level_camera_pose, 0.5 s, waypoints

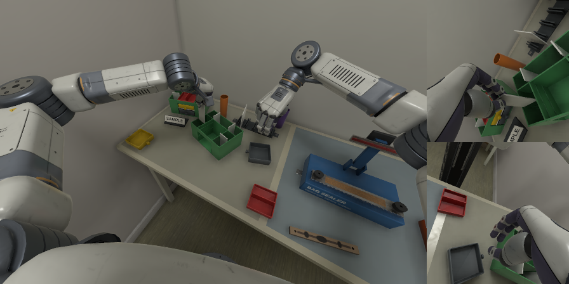R 185 360 374, -3 100 -2, -76 -3 -65, 14, tips 15 33 125, 23 61 125, 6 62 126, -10 40 66, -22 39 60. L -50 358 516, -22 93 28, -67 7 -74, 0, tips 15 -42 125, 24 -54 126, 7 -56 125, -10 -43 56, -22 -42 51. Base. Head 14 49. Camera 534, 0 75 66, 100 0 0
R546590343497600498424497435014t500500500i500500500m500500500r500500500l500500500 L488589379478593528433507426000t500500500i500500500m500500500r500500500l500500500 B500500500 E500500

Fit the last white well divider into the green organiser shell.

R546590344497600498424497435014 L487595379478594527433506426000t507465480i495519491m498516492r500501500l501500500 E499500
